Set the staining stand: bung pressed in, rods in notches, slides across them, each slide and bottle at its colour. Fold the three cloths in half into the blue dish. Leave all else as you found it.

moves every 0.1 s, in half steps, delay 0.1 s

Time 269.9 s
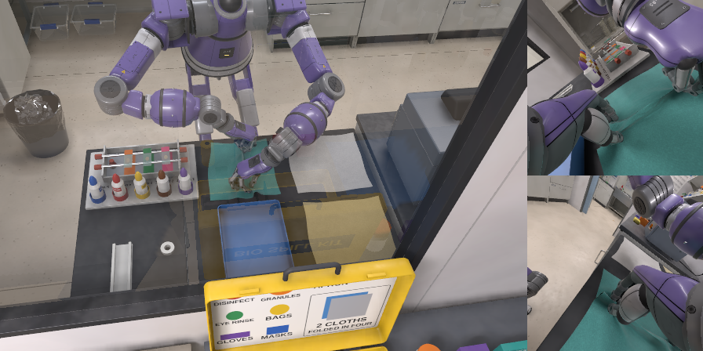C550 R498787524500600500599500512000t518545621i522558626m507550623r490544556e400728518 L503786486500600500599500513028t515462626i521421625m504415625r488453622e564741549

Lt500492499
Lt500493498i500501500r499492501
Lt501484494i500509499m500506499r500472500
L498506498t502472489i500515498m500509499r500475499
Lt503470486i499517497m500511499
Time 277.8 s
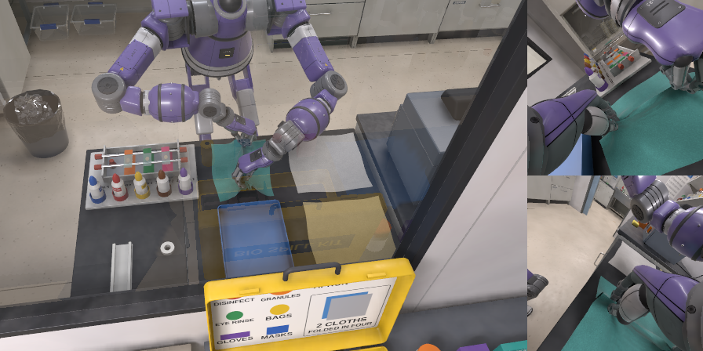C550 R497779524500600500599500513000t518545621i522558626m507550623r490544555e400725517 L504779486500600500599500513000t515440620i521429625m504429624r487431621e565739548

R500458500 L508458500
R500458500 L508460502
R500458500 L508458502
R500458500 L508456502
R500458500 L508458500
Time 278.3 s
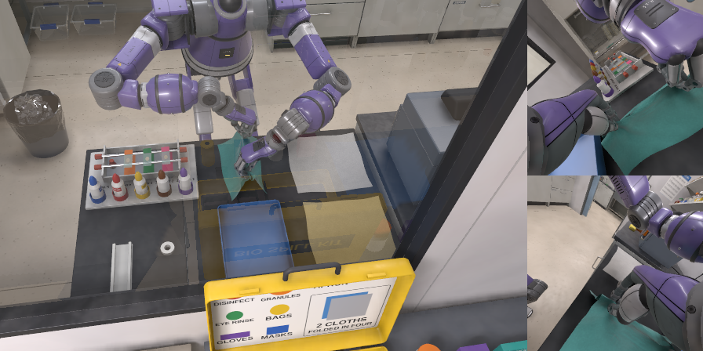C550 R497768524500600500599500513000t518545621i522558626m507550623r490544555e400720516 L506768486500600500599500513000t515440620i521429625m504429624r487431621e568735547

R500458500e500472494 L508458500
R500458500 L508458502
R500460500 L508458502
R500464500 L506466500
R500470500 L506470500e506478496
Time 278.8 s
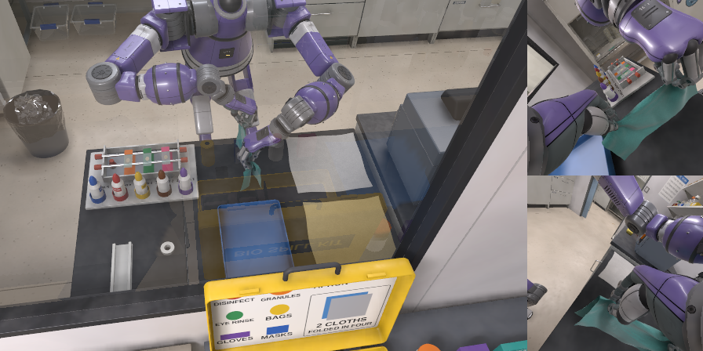C550 R497757524500600500599500513000t518545621i522558626m507550623r490544555e400714515 L508757487500600500599500513000t515440620i521429625m504429624r487431621e569730546

R500478500 L504478500
R500484500 L502484500
L500492500
hold
hold
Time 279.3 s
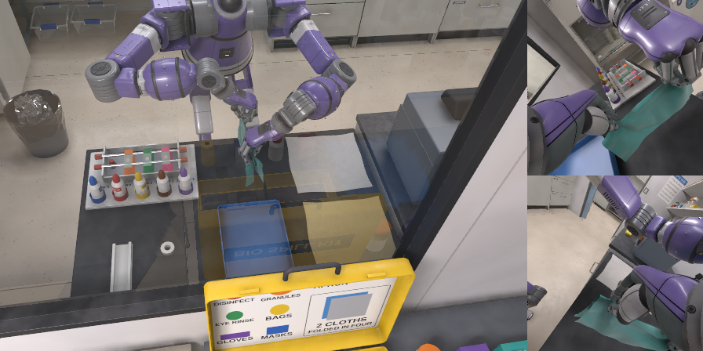C550 R497752524500600500599500513000t518545621i522558626m507550623r490544555e400712515 L509752487500600500599500513000t515440620i521429625m504429624r487431621e570726546

hold
hold
hold
hold
hold
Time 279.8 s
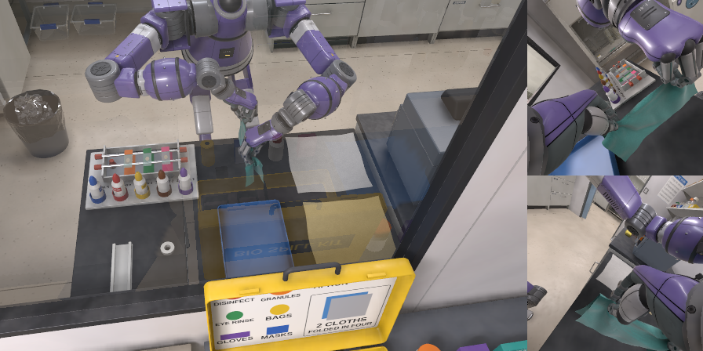C550 R497753524500600500599500513000t518545621i522558626m507550623r490544555e400712515 L509752487500600500599500513000t515440620i521429625m504429624r487431621e570726546

hold
hold
hold
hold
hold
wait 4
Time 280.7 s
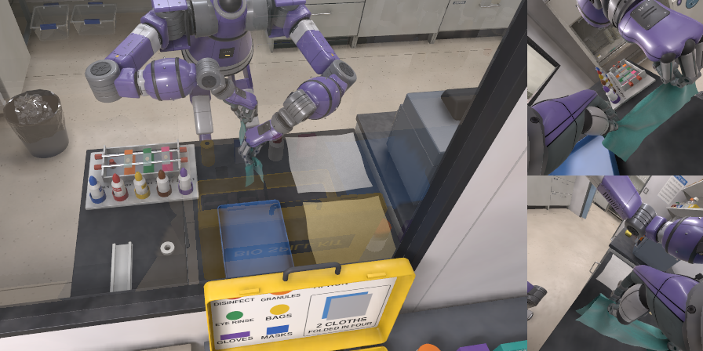C550 R497753524500600500599500513000t518545621i522558626m507550623r490544555e400712515 L509752487500600500599500513000t515440620i521429625m504429624r487431621e570726546

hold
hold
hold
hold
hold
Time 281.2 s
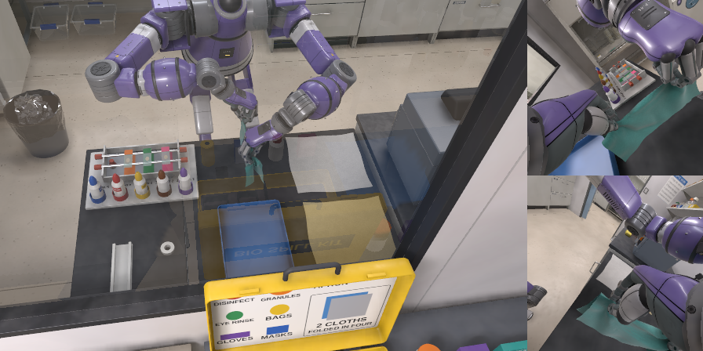C550 R497753524500600500599500513000t518545621i522558626m507550623r490544555e400712515 L509752487500600500599500513000t515440620i521429625m504429624r487431621e570726546

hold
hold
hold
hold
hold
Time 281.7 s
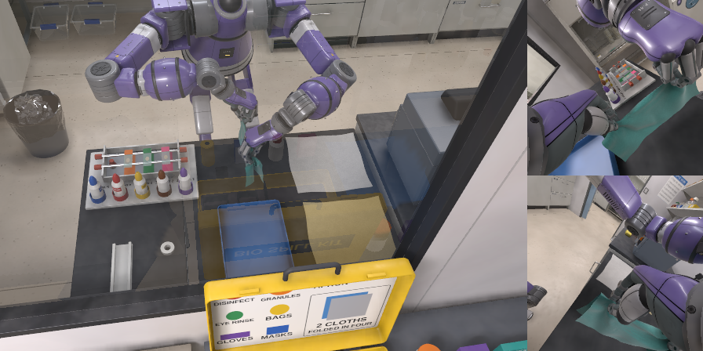C550 R497753524500600500599500513000t518545621i522558626m507550623r490544555e400712515 L509752487500600500599500513000t515440620i521429625m504429624r487431621e570726546

R508500500 L508500498
R516498498 L516500496
R526498494 L526500494
R534498492 L532498492
R542500490 L542498490
R548498490 L548498488500498500500
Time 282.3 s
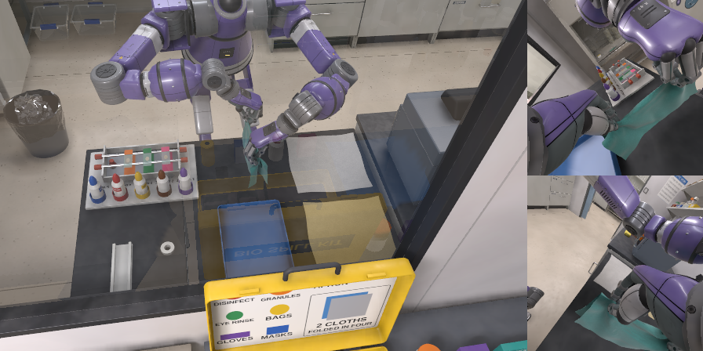C550 R502752523500600500599500513000t518545621i522558626m507550623r490544555e405712512 L513752486500600500599500513000t515440620i521429625m504429624r487431621e571726546

R552498488 L552498488
R552498488500498500500 L552498488
R552498488e552496486 L552498488
R552498488e550494488 L550498488
R554498488e552496490 L552498488
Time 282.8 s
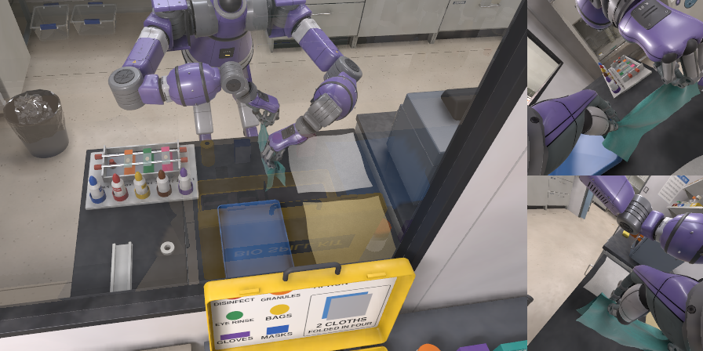C550 R515752520499600501599500514000t518545621i522558626m507550623r490544555e419712508 L526752483500600500599500514000t515440620i521429625m504429624r487431621e575724548

R552500488e550500492 L552500490500498498500
R544498490e542496494 L546498490
R538498492 L538498490
R528498494 L526498494
R520500494 L518500496
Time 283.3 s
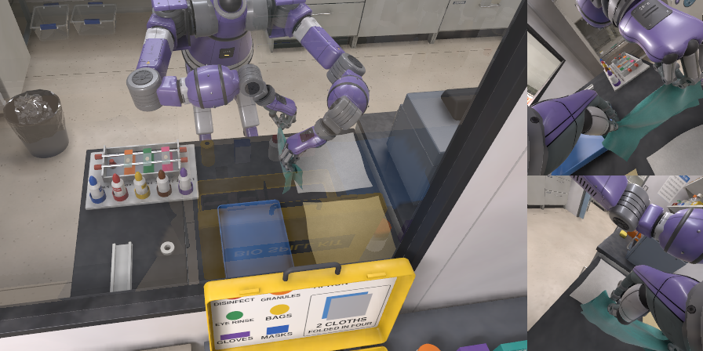C550 R528751518499600500599501514000t518545621i522558626m507550623r490544555e431711506 L539751480500600500599500515000t515440620i521429625m504429624r487431621e577722549

L510500498
R504500500500498498500
hold
R500498500
B501500500
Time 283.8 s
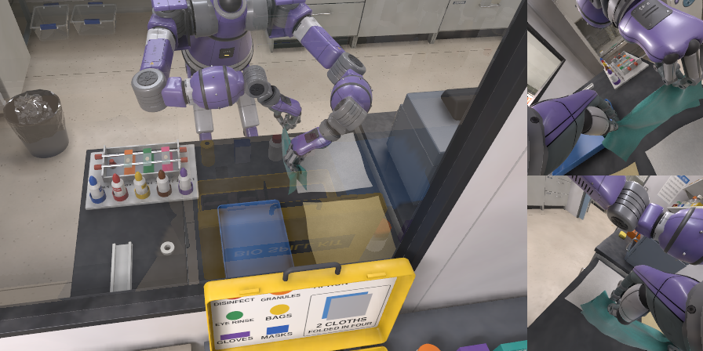C550 R530751517500600500599500515000t518545621i522558626m507550623r490544555e433711506 L541751480500600500599500515000t515440620i521429625m504429624r487431621e577721549

B506499500
B516498500
L500502496 B529496500
B542494501
B552492501
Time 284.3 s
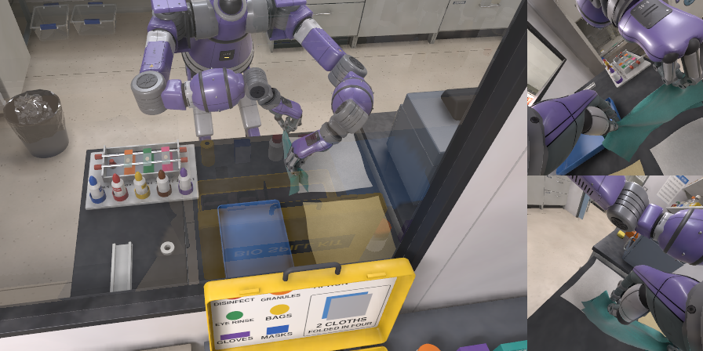C550 R531751512500600500599500515000t518545621i522558626m507550623r490544555e434711500 L542751474501600500599499515000t515440620i521429625m504429624r487431621e578721543

B560491501
B563491501
B565491501
B565491501
B561491501
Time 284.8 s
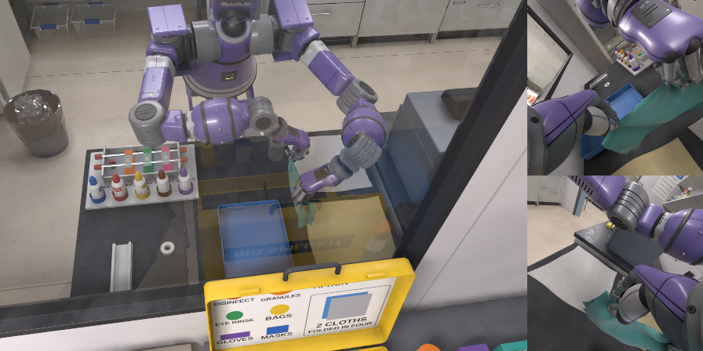C550 R535751481500600500599500515000t518545621i522558626m507550623r490544555e438711469 L546751443501600500599499515000t515440620i521429625m504429624r487431621e581721513

B556492501
R500500502 B547493500
B536495500
B524496500
hold
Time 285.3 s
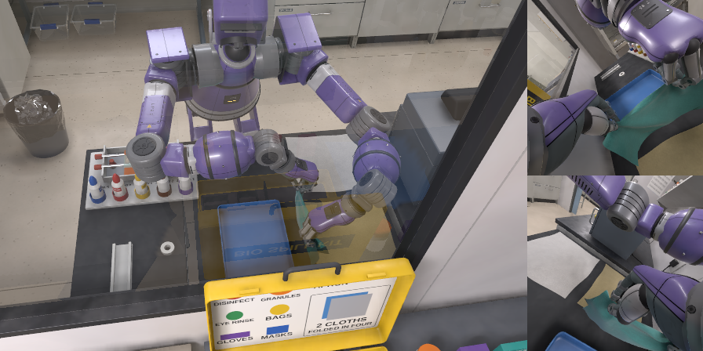C550 R539751453500600501599500516000t518545621i522558626m507550623r490544555e442711442 L550752416500600501599499515000t515440620i522429625m504429624r487431621e585721486

hold
hold
hold
hold
hold
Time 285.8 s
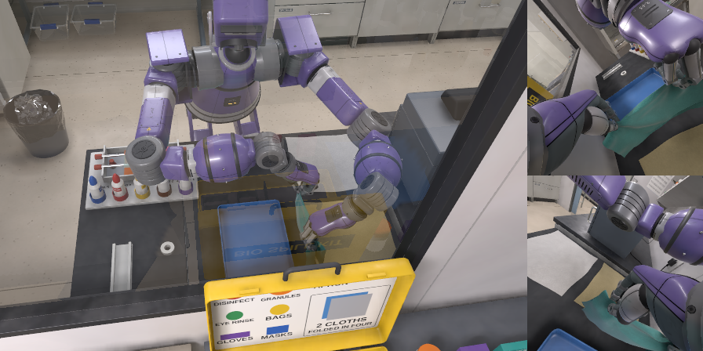C550 R539751452500600500599500516000t518545621i522558626m507550623r490544555e442711440 L550751414501600500599499515000t515440620i522429625m504429624r487431621e585721484

hold
hold
hold
hold
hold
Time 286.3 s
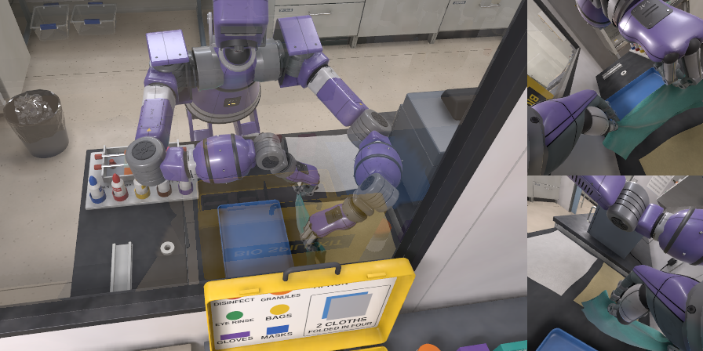C550 R539751451500600500599500516000t518545621i522558626m507550623r490544555e442711440 L550751414501600500599499515000t515440620i522429625m504429624r487431621e585721483

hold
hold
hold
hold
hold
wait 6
